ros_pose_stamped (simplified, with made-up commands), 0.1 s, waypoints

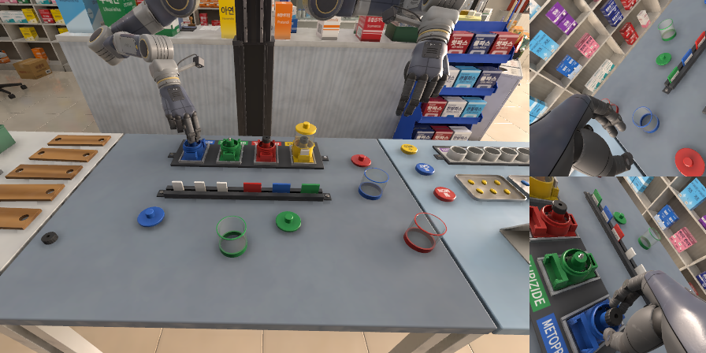R 352 -173 74, -1 -1 -100, 84 54 -2, 27, tips 15 26 124, 24 68 125, 6 68 125, -10 41 57, -22 42 51. L 424 372 203, 0 0 -100, -93 36 0, 29, tips 15 -25 125, 23 -69 126, 6 -69 125, -10 -40 66, -21 -39 60. Base. Camera 982 36 445, -77 1 -64, 0 100 2
right_pose: {position: {x: 0.3519, y: -0.1734, z: 0.0737}, orientation: {x: -0.478, y: -0.878, z: 0.008, w: 0.002}}
right_gripper: {position: 0.0269}
right_thumb: {thumb_x: 0.0148, thumb_y: 0.0261, thumb_z: 0.1241}
right_index: {index_x: 0.0239, index_y: 0.0683, index_z: 0.1250}
right_middle: {middle_x: 0.0061, middle_y: 0.0679, middle_z: 0.1250}
right_ring: {ring_x: -0.0097, ring_y: 0.0412, ring_z: 0.0567}
right_little: {little_x: -0.0219, little_y: 0.0417, little_z: 0.0509}
left_pose: {position: {x: 0.4244, y: 0.3724, z: 0.2028}, orientation: {x: 0.567, y: -0.824, z: 0.001, w: 0.002}}
left_gripper: {position: 0.0293}
left_thumb: {thumb_x: 0.0153, thumb_y: -0.0248, thumb_z: 0.1248}
left_index: {index_x: 0.0235, index_y: -0.0693, index_z: 0.1257}
left_middle: {middle_x: 0.0062, middle_y: -0.0688, middle_z: 0.1252}
left_ring: {ring_x: -0.0101, ring_y: -0.0400, ring_z: 0.0661}
left_little: {little_x: -0.0213, little_y: -0.0386, little_z: 0.0597}
base: {forward: 0.0000, left: 0.0000, turn_left: 0.000}

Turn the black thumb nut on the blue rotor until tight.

right_pose: {position: {x: 0.3540, y: -0.1729, z: 0.0753}, orientation: {x: -0.293, y: -0.956, z: 0.001, w: 0.005}}
right_gripper: {position: 0.0297}
right_thumb: {thumb_x: 0.0148, thumb_y: 0.0241, thumb_z: 0.1241}
right_index: {index_x: 0.0239, index_y: 0.0688, index_z: 0.1250}
right_middle: {middle_x: 0.0061, middle_y: 0.0691, middle_z: 0.1250}
right_ring: {ring_x: -0.0098, ring_y: 0.0407, ring_z: 0.0622}
right_little: {little_x: -0.0208, little_y: 0.0400, little_z: 0.0557}
left_pose: {position: {x: 0.4252, y: 0.3725, z: 0.2023}, orientation: {x: 0.567, y: -0.824, z: 0.001, w: 0.002}}
left_gripper: {position: 0.0284}
left_thumb: {thumb_x: 0.0155, thumb_y: -0.0246, thumb_z: 0.1246}
left_index: {index_x: 0.0235, index_y: -0.0694, index_z: 0.1257}
left_middle: {middle_x: 0.0062, middle_y: -0.0684, middle_z: 0.1252}
left_ring: {ring_x: -0.0102, ring_y: -0.0401, ring_z: 0.0655}
left_little: {little_x: -0.0209, little_y: -0.0387, little_z: 0.0594}
base: {forward: -0.0002, left: 0.0001, turn_left: 0.000}
